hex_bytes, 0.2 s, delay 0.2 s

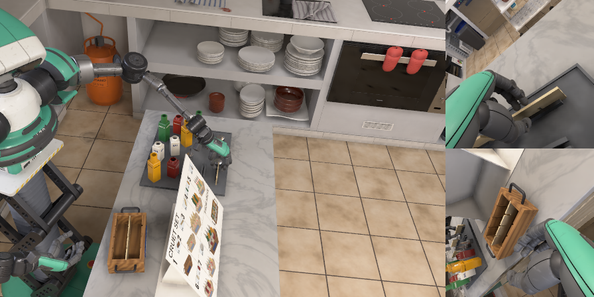R -361 1093 782, 30 7 95, 63 74 -26, 30, tips 15 24 125, 21 70 125, 4 69 125, -12 70 122, -28 72 109. L 86 1188 1246, 0 100 1, -100 0 8, 18, tips 15 -30 124, 24 -63 125, 6 -63 125, -10 -41 66, -21 -39 60. Base. Camera 1232, 6 66 75, 100 -9 0

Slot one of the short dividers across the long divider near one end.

800800800800800800AF4800800800800800800800800800800800800800800800800800800800800800E878007E680080082680080081A800800800800800800800800800800
